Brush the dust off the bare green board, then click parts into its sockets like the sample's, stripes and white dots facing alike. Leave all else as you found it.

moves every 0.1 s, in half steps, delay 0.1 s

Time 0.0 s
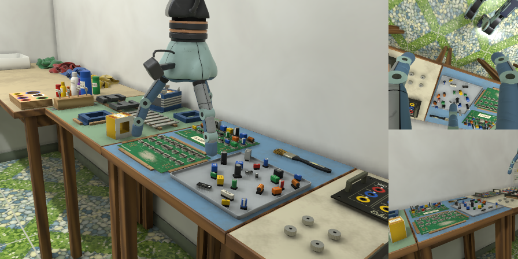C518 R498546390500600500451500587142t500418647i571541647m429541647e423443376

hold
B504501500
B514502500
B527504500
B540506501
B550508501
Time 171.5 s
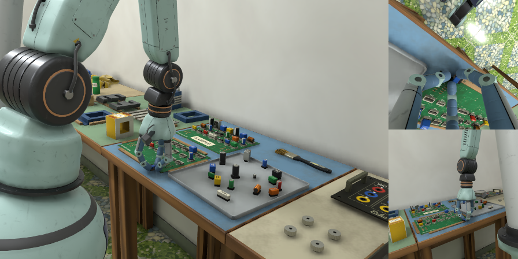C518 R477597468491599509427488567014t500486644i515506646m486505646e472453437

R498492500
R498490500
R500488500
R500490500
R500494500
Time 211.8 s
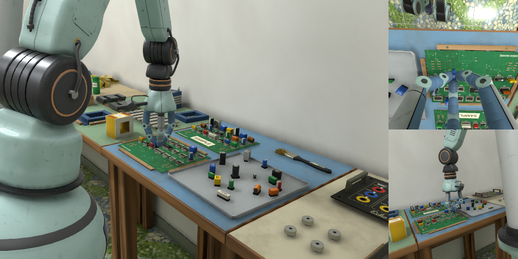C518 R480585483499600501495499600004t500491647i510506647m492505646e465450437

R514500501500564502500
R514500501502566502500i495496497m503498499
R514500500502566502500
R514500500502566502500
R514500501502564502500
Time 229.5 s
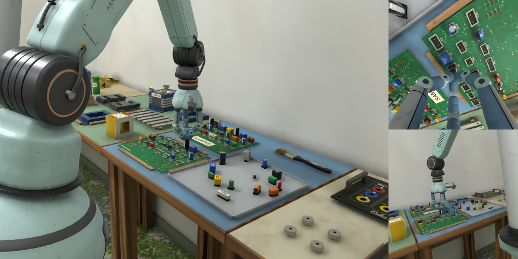C518 R498588506500600501407500537000t500493646i508505646m494504646e474463452

R507494493498502500500t500495500i502501500m496502500
R517478483498504500500t500493500i504502500m494503500
R536470463500508500500t500492500i506504500m492504500
R553478444500512500500
R567488431500514500500
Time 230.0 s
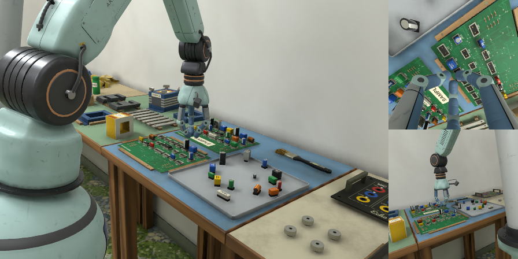C518 R505584498500600500409500542014t500485646i513507646m487507646e475460445

R572496426500516500500
R572500426500516500500
R572500424500516498500
R574500424500516498500
R572500424498516500500
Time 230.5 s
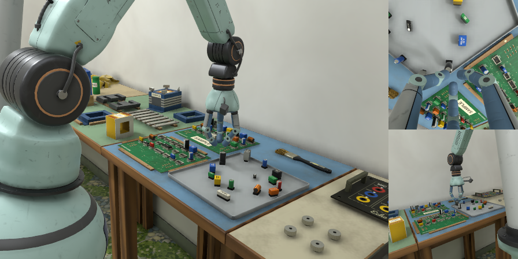C518 R526583478500600501417500555017t500484646i514508646m485508647e483458436

R572506426498516500500
R569512431500514498500
R557526441500512498500
R543536454498510500500
R528538473
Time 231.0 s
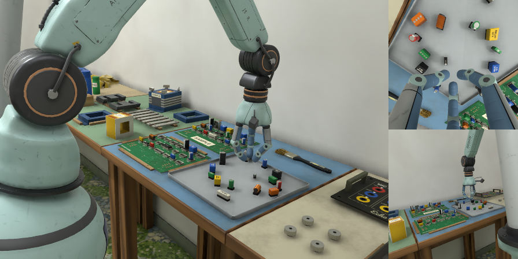C518 R542588461500600500424499565017t500484646i514508646m485508647e492463431

R510532490500502498500
R502518498
R500506498
hold
hold
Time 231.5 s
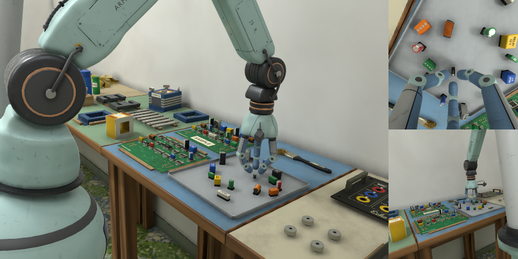C518 R544593459500600500425500566017t500484646i514508646m485508647e495465431

R500508502
R498516502
R498518502
R500518502
hold
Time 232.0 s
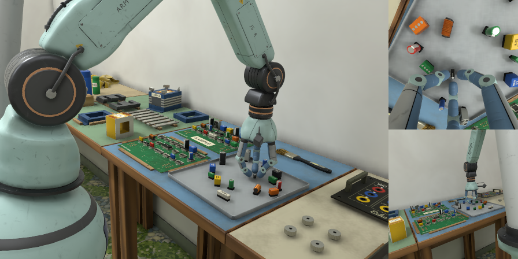C518 R544597460500600500425500566017t500484646i514508646m485508647e496467432

R500504500
Rt500505500i496497500m504498500
hold
Rt500505500i496497500m504498500
R500502500t500505500i496498500m504497500
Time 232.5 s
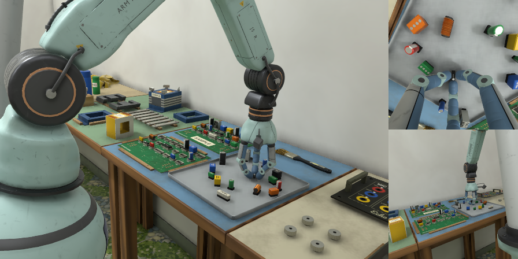C518 R544597460500600500425500566009t500488647i511506647m489507647e497467432

Rt500499500i499500500m504497500
Rt500501499i498499499m501499499
Rt500504498i495497497m504498497
hold
hold
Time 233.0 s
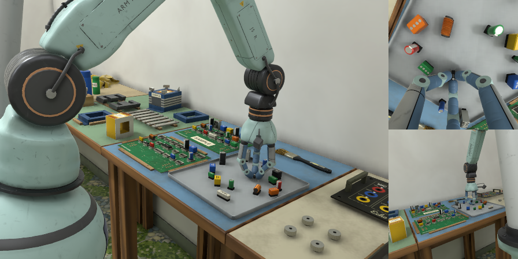C518 R544597460500600500425500566006t500489647i510506646m491505646e497467432

hold
Ri496496498
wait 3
R500500500
R500494500
R500482500
R498468500500498500500t500504498m502499499
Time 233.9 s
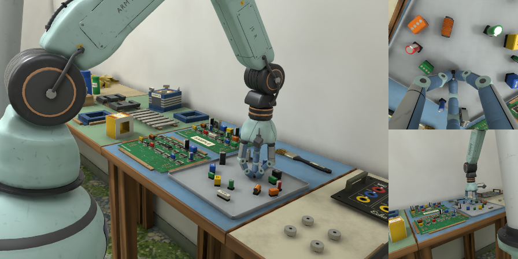C518 R544595460500600500425500566006t500489647i510506647m491505646e496466432

R485452509500492500500
R467446518500486502500
R441456535500476500500
R419474547500468500500
R408488553500462500500
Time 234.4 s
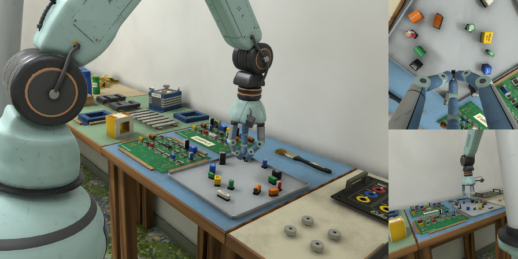C518 R532584466501600500415500552006t500489647i510506647m491505646e485458431

R404496556500460502500
R404500556500460502500
R404500556500462502500
R402500556500462500500
R404502554500460500500
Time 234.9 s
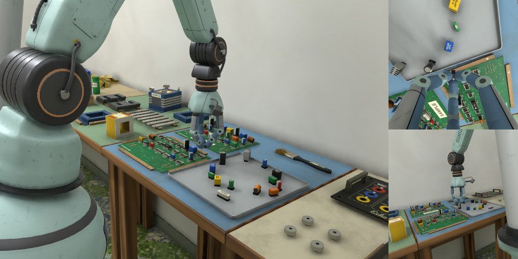C518 R505584481501600500401501517006t500489647i510506647m491505646e474454437

R408506551500462502500
R413512550500464502500
R430528541500472502500i496495497m501499500
R447542532500478502500
R471544517500488502500
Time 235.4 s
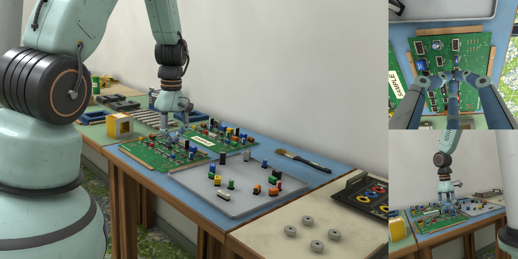C518 R484590493501600499401501487006t500489647i510506647m490506646e468456446

R489536506
R498520500
R500506498502500500500
hold
R500500500
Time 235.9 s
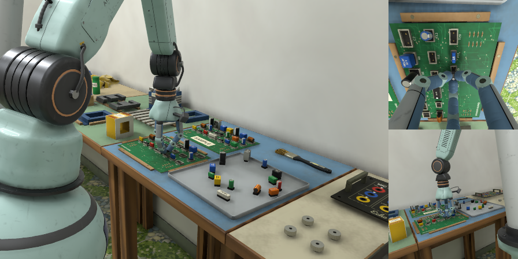C518 R482595493500600500401500486006t500489647i510506646m490506647e469459449

hold
R500504500
R500506498498502500500
R502506498
R500506500
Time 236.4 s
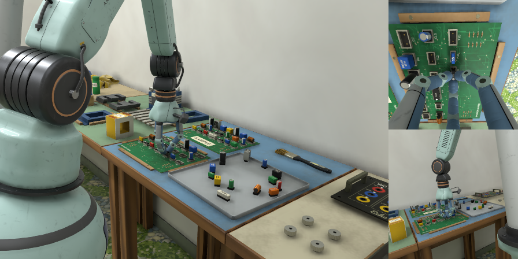C518 R483596493500600499401500486006t500489647i510506646m490506647e469460450

R500506500
hold
R500502500
hold
hold
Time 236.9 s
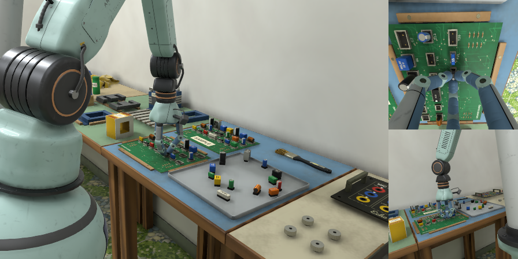C518 R482596493500600499401500487006t500489647i510505646m490506647e470460450

Rt500502499i498498499m501499499
Rt500501500i500500501m501500500
Rt500498500i502501500m498501500
Rt500496500i504502500m496503500
Ri504502500
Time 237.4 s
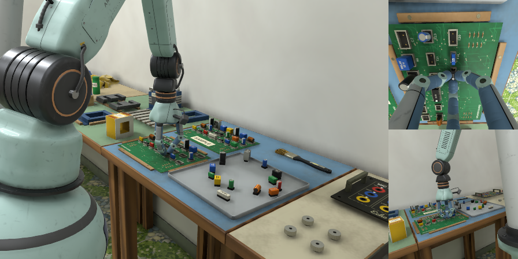C518 R483596493500600499401500486010t500487647i510506646m489506646e470460450

Rm497502500
Rt500498499
Rt500499500
Rt500499500m498501501
R500498500
R500496500
R500492500
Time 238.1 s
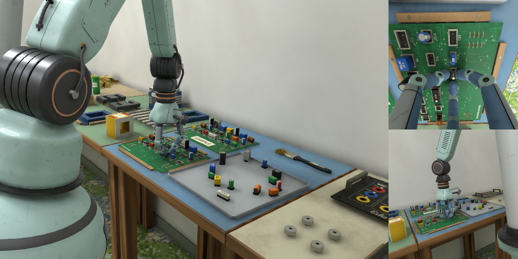C518 R483596493500600499401500487016t500484647i514508646m486508647e470460450

R500488500
R500484500
R500486500500492498500t500505500i496498500m505497500
R502492500502478498500
R504498497502460500500t500505500i496498500m505497500
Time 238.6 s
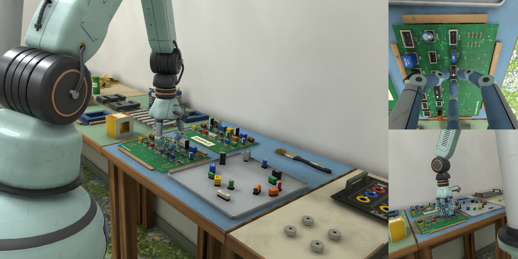C518 R483593493501600500402501482013t500486647i512507647m487508647e468458448

R508500497500444502500t500505500i496497500m506497499
R508500497500440500500t500505500i496497500m505497499
R506500497500450500500t500505500i496497500m505497500
R502502498500470500500t500505500i495498500m504498500
R502508500t500505498i494497497m505497497
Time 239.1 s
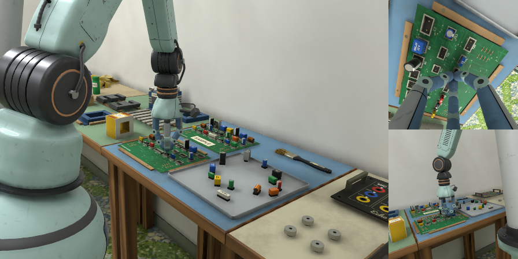C518 R484593492501600501420501440000t500492647i508504647m493504648e469458447

R500512500500496500500t500506497i493496496m506496496
R500512502t500506497m507496496
R500514502
R500518500
R500526500m506496497
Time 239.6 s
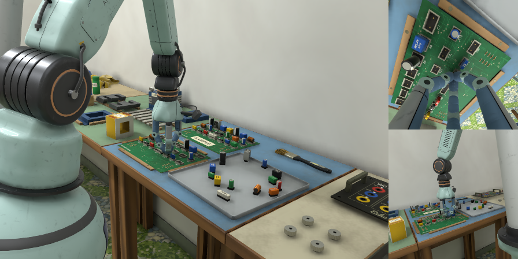C518 R484595492501600501422501437000t500493647i507504647m494504647e470459449

R500532500500502500500
R502536502
R502538502t500505497m505497498
R502538502i494498499
R502538502m505498499
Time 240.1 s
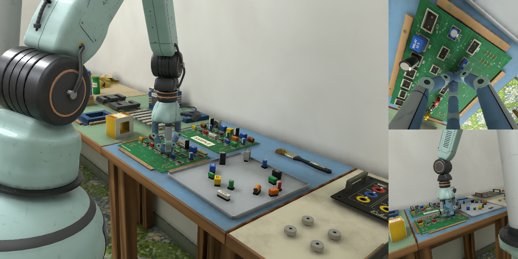C518 R484595492501600501422501438000t500493647i507503645m494503645e470459449

Ri494498499
R502538502t500505498
Rt500504498
R502530502t500503498i495499499m504499499
R502516502t500498499i500501501m499502501
R504494497500502500500t500493499i504504501m494505501
R507470493500504500500t500492500i506505502m493505502
R517454473500514500500t500488500i511507501m489507501
R533460443500526500500
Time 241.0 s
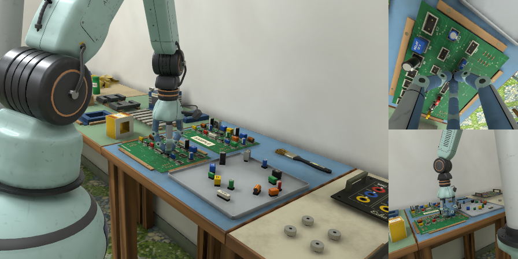C518 R485591491501600501420501440011t500486646i511507647m489508647e469456444

R545476423500536500500t500495500i506503500m494503500
R552490414500540500500i502501500m498501500
R555496407500544500500
R556500405500544500500m500499500
R558500404498544500500t500501500i500499500
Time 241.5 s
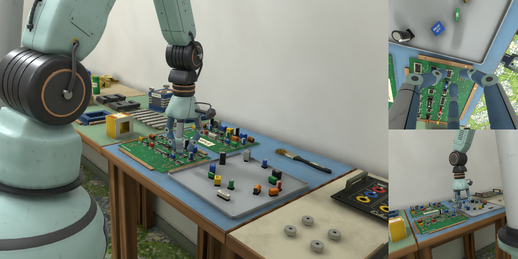C518 R499587469500600502404501472026t500479647i518511647m482511647e472450430

R557500407498544500500
R556500405498546500500
R556502405498544498500
R555506409498542498500
R549512420498538500500
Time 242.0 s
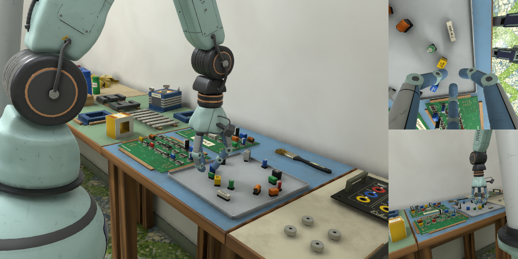C518 R514587443500600501401500514025t500480646i518510647m482511647e477449420

R537518436498530500500
R524524461498518498500
R511522482498508498500
hold
hold
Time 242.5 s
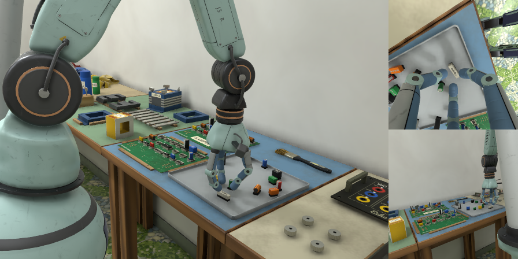C518 R521592431500600501405500533025t500480646i518510647m482511647e483452418

R500500500500500500500
hold
hold
R500508502
R500516502
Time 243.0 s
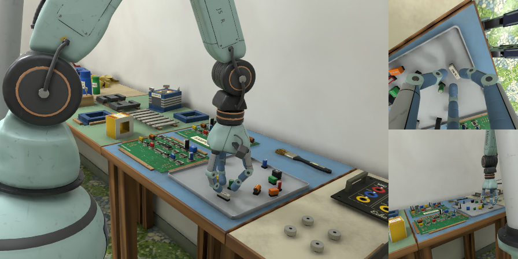C518 R522592431500600500405500533025t500480646i518510647m482511647e484453419

R500520502
R500520500
R500512500
hold
R500500500
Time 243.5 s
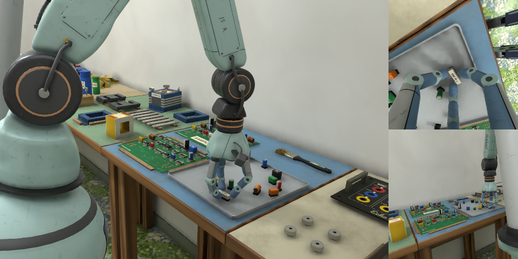C518 R522596432500600500405500533025t500480646i518510647m482511647e487455420

Rt500505500i495498500m505497500
hold
Rt500505500i495497500m505497500
Rt500505500i495497500m505497500
Rt500505500i499499500m505497500
Rt500499500m506497499
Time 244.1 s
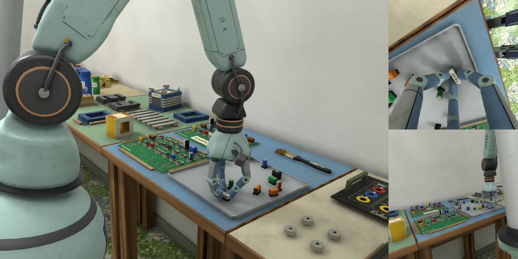C518 R522596432500600500405500533014t500486647i513508648m487507647e487455420

Rt500499500m506497499
Ri499499499m506497499
Rt500505498i494497497m505498497
Rt500508497i489495495m508496495
Rt500510495i485493492m511494492
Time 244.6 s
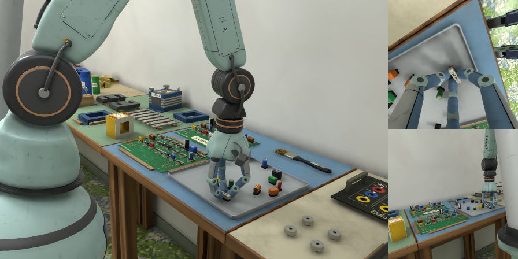C518 R522596432500600500405500533010t500487646i515507647m491504647e487455420

Ri486493493
Rt500507497m510497495
hold
R500502500i487492493m510499495
Rt500506497m510499495
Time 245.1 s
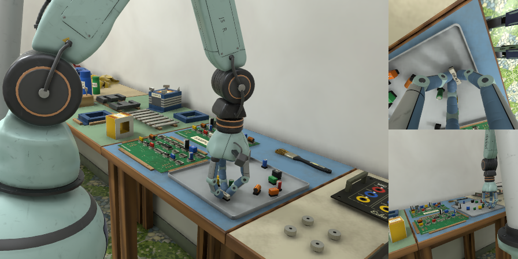C518 R522596432500600500405500533006t500490645i513508647m492501645e487455420

hold
hold
R500498500
R500492500i488491493m510499495
R500480500
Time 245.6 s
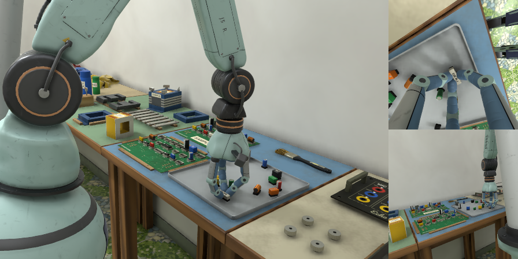C518 R522596432500600500405500533006t500490645i513508647m493502645e486455420

R500470500
R494462509
R486458525500498502500
R470468550498498502500i487491493m510500496
R456480573498500502500
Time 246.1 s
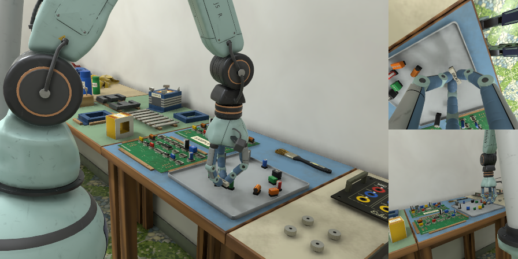C518 R519587435500600500405500532006t500490645i514507647m493502645e478449419

R447490589499500504500
R443498593497500505500
R442500596
R442500598499498504500
R442500596499498504500
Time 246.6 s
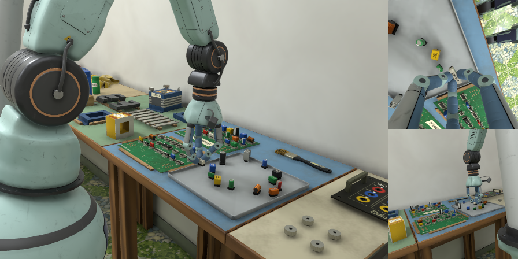C518 R504585460498600497405499532006t500490645i514507647m493502645e473450429

R442502598499500504500
R442502596499500504500
R442502596499500504500i487490492m510501495
R443504593499500504500
R447508589501500504500i486493493m509496495
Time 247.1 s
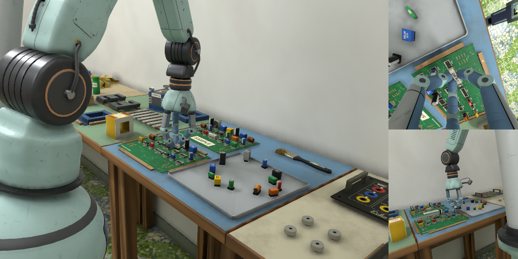C518 R488585485495600494405497531006t500490645i514507647m493503645e469455442

R455522577501500504500
R464534561501500504500
R478538536
R492534512
R500520502
